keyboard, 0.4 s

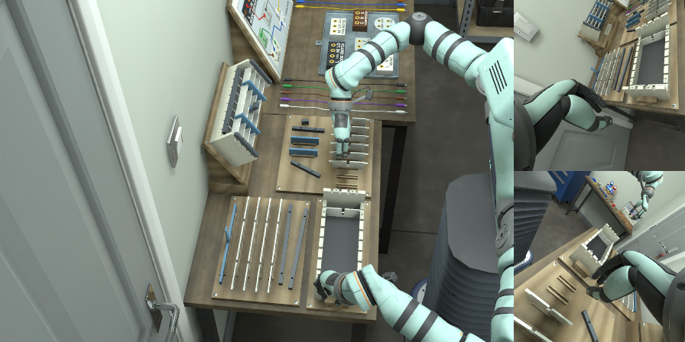R 151 1404 1243, -1 100 -7, -13 -7 -99, 14, tips 13 26 104, 18 53 105, 4 52 105. L 87 1334 752, 0 100 0, 67 0 -74, 18, tips 13 -24 105, 18 -54 105, 4 -55 105. Base. Camera 1523, -5 76 64, 100 6 0

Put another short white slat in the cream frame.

R> d6 f55 w38 k7 j1
